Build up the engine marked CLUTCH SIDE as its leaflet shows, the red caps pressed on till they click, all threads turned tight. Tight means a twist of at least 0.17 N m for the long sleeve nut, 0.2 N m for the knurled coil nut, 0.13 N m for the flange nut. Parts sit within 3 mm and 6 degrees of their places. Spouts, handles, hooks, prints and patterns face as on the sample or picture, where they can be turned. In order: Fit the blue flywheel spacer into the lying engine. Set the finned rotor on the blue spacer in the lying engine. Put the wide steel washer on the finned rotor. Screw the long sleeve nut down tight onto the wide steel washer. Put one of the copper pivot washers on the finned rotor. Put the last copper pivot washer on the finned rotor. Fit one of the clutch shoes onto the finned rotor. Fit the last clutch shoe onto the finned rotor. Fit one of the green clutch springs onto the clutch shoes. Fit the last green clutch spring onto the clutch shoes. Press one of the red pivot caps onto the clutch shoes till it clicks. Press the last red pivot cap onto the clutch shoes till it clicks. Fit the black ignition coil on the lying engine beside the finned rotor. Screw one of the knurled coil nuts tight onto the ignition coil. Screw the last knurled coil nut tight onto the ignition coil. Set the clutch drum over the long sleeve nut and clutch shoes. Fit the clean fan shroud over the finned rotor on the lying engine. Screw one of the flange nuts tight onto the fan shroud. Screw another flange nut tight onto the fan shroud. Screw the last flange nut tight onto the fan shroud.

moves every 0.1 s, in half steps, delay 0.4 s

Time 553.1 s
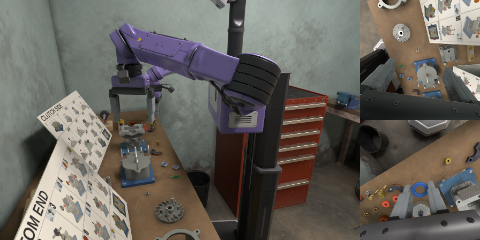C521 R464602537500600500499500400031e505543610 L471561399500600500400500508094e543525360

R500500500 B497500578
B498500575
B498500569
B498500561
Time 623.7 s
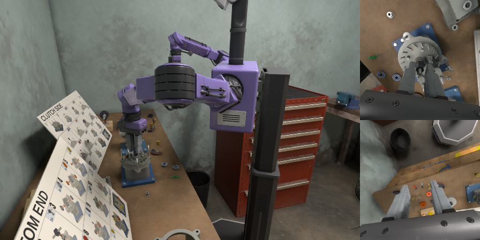C521 R490561597500600500514500401042e563536626 L455608445500600500402500518021e499528378

L500500500500372500500
L502500499500372500500e500460523
L500498500502372499500
L500500500502372499500e502452532
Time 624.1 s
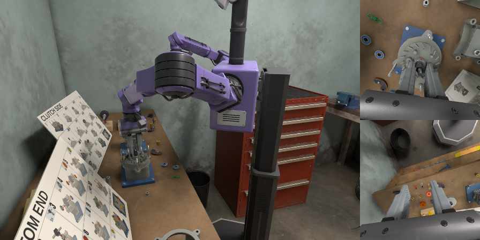C521 R490561597500600500514500401042e564536626 L455608445500600500418500443021e499521381

L500500500500372500500e504448538
L500500500500372500500
L500498500500372500500e505446548
L500498500500372500500
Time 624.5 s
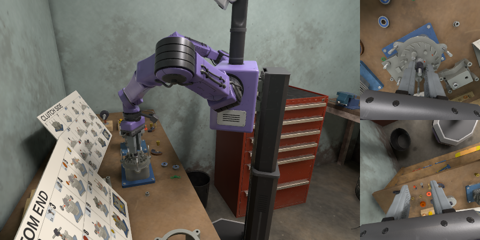C521 R490561597500600500514500401042e564536626 L455608445500600500482500402021e499513386

L500498500500372500500e504448555
L500500500500372500500
L500500500500372500500e506454562
L500500500500372500500
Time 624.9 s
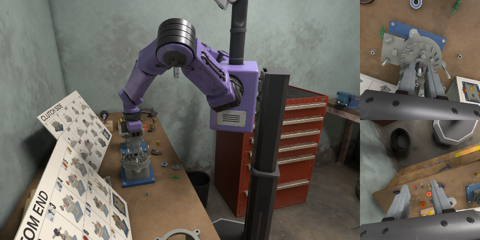C521 R490561598500600500514500401042e563536626 L455608445500600500557500418021e500503395

L500498500500396500500
L500498500501438502500
hold
L499500498500494500500
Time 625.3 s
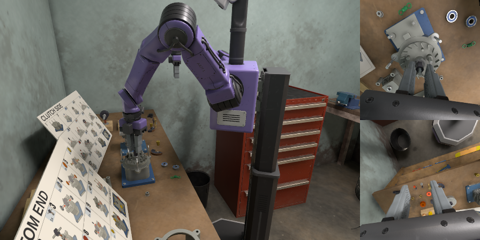C521 R490561597500600500514500401042e564536626 L455608445500600500596500472021e501496403

hold
hold
L501500502500502500479
L502500501
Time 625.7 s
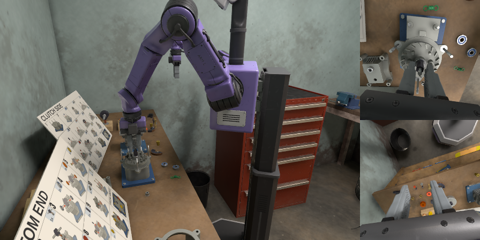C521 R490561598500600500514500401042e563536626 L455608446500600500598500519021e502492412

hold
hold
hold
hold
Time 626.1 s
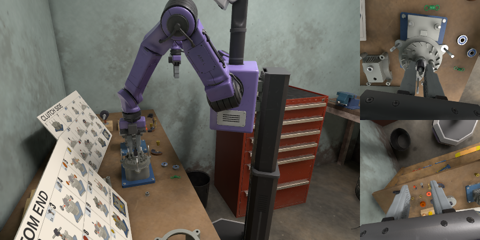C521 R490561597500600500514500401042e563536626 L455608445500600500598500520013e502492412

L500500500500546500500
L500500500500592500500e494528448
L500500500502628499500
L500500500502634499500e491552422
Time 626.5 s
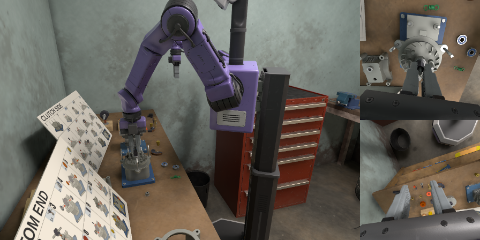C521 R490561597500600500514500401042e564536626 L455608445500600500598500519013e502492412

L502500499502636499500
L502500501500636500500e493560429
L502500499500636500500
L502500499500636500500e495564441
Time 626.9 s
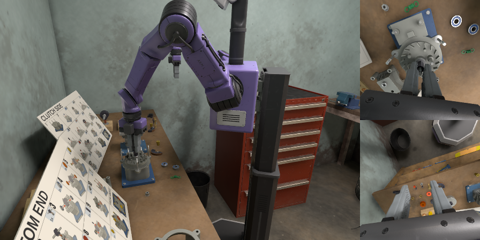C521 R490561598500600500514500401042e564536626 L455608445500600500594500466013e501495405

L502500499500636500500
L502500499500636500500e498562453
L502500499499636498500
L502500499499636498500e496558464
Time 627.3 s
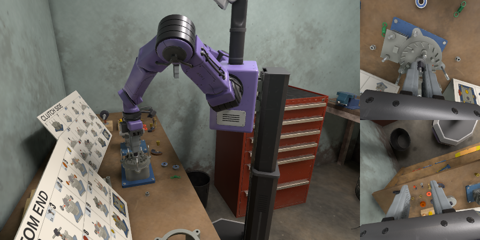C521 R490561598500600500514500401042e564536626 L455608445500600500529500404013e500507391

L502502499500638500500
L501502498500632500500
L501502498500592500500
L500502500500548500500
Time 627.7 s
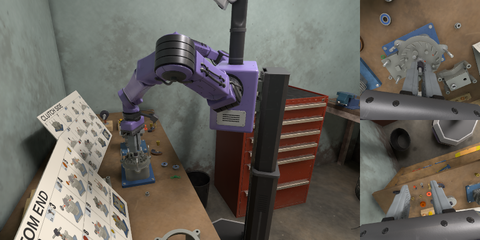C521 R490561598500600500514500401042e564536626 L455608446500600500459500409013e499515385

hold
hold
L500502500
L500502500500498500510
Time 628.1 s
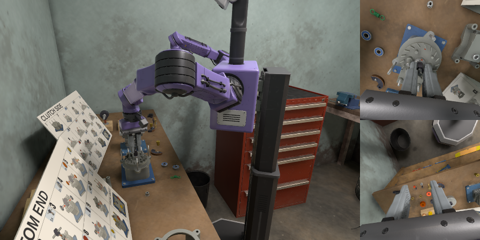C521 R490561597500600500514500401042e564536626 L455608445500600500409500458015e499523380

L500502500500498500507
hold
hold
hold
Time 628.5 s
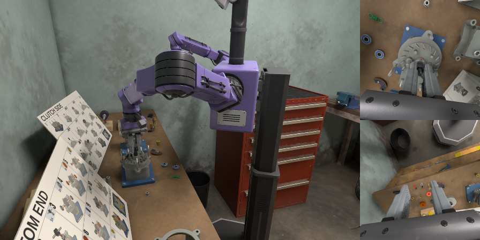C521 R490561597500600500514500401042e564536626 L455608445500600500409500459015e499523380

hold
L498476499e507500496
L489454497e511496495
L459442486
L429448475500502500500
L401464464
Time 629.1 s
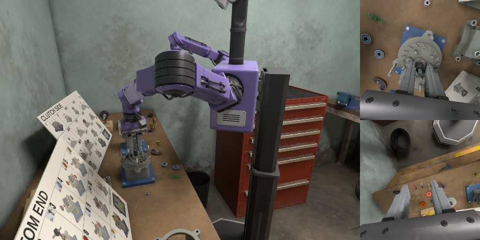C521 R490561597500600500514500401042e564536626 L455608445500600500409500459022e499523380

L388482460500502500508
L381494457500502500500
L380498455e451504540
L380498455500502500500e447510543
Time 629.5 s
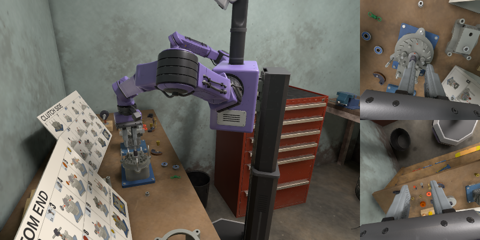C521 R491561597500600500514500401042e564536626 L447599442500600500409500459022e499521381

L381498457e445516548
L378498456499502502500
L378500456499502502500
L381504457
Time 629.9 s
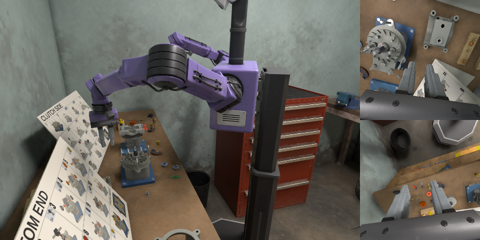C521 R490561597500600500514500401042e564536626 L429597436501600500408501460022e493520387

L388518460501502502500
L413552469
L443588480
L473612491
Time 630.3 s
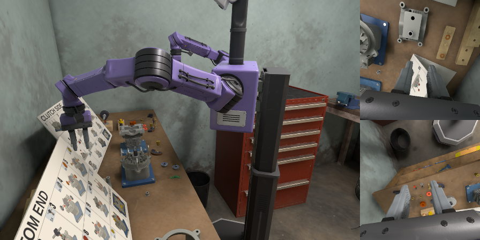C521 R490561597500600500514500401042e564536626 L405597427501600500408501461030e480524400

L490618494499500502500
L499602496
L501578498
L500546500
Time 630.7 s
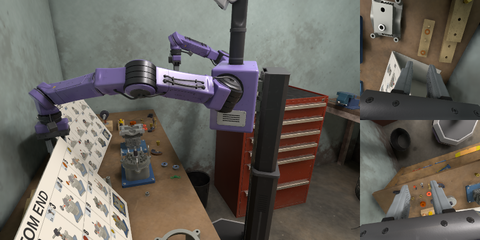C521 R490561598500600500514500401042e564536626 L391607422501600501407501462030e471535410

hold
hold
hold
L501512502
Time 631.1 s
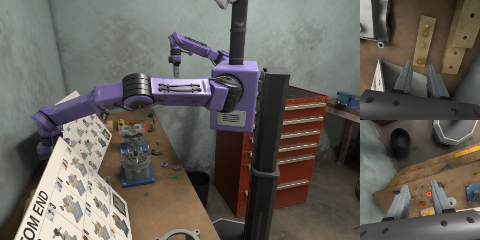C521 R490561597500600500514500401042e564536626 L391623422500600500407501462030e469542412

L499524502
L499536504
L497540505
L499534502
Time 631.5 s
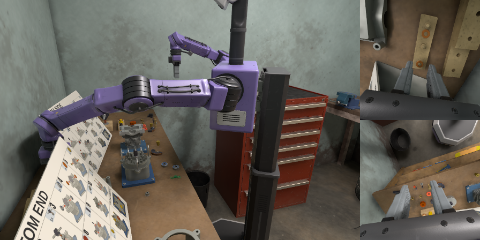C521 R490561597500600500514500401042e564536626 L391625422500600500407500462030e469543412

L500526500
L500514500
hold
hold
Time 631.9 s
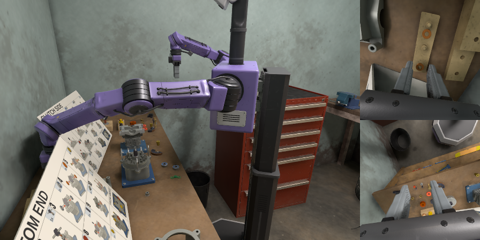C521 R490561597500600500514500401042e564536626 L390631422500600500407500462030e468547414

hold
L500500500500502500470
hold
hold
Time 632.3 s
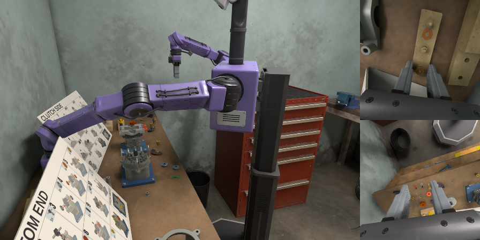C521 R490561597500600500514500401042e564536626 L390633423500600500407500462030e468548415

hold
hold
hold
L500478500e503492489
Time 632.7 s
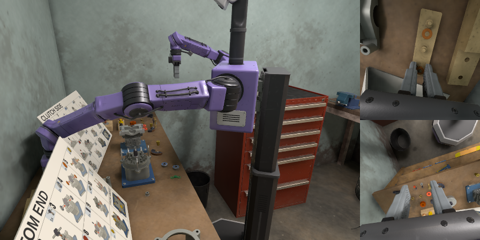C521 R490561597500600500514500401042e564536626 L390633423500600500407500463016e468548415

L500456500
L500422500
L502400499
L502382499
L502374501
L509376504500504500500
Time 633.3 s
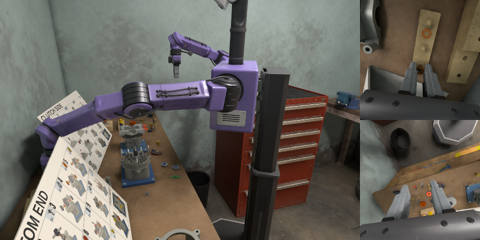C521 R490561597500600500514500401042e564536626 L390630423500600500407500463016e469547413

L519386507500514500500
L553424519500540500500e539450446
L587462531499570498500
L614492540498590499500
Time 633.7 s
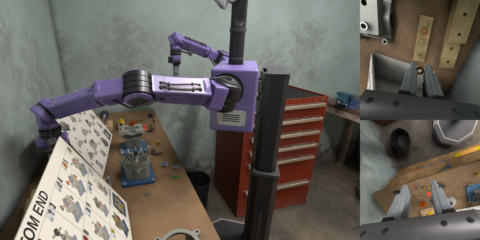C521 R490561597500600500514500401042e564536626 L390609422500600500407500463016e472534410

L621502542498596501500
L623506544500598500500
L622506544502598499500e554520430
L622504544499598498500e549530437
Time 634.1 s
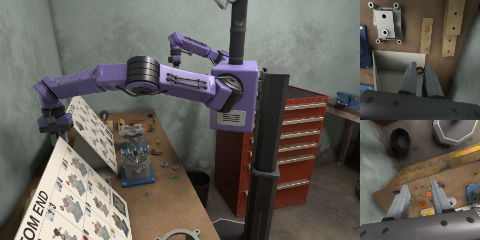C521 R490561597500600500514500401042e564536626 L397597425500600500402500482016e477527402

L619504543499596498500
L617504541499594498500
L612504540499588498500
L594504535499574498500
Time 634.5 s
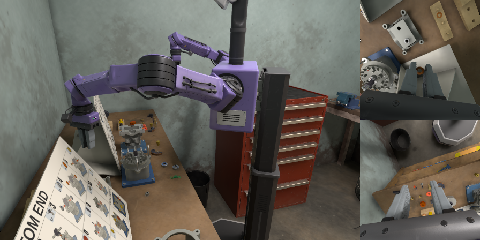C521 R490561598500600500514500401042e564536626 L421597434499600500412499547016e491528385

L573502526500558500500
L543502513500534500500
hold
L507500502499504498500
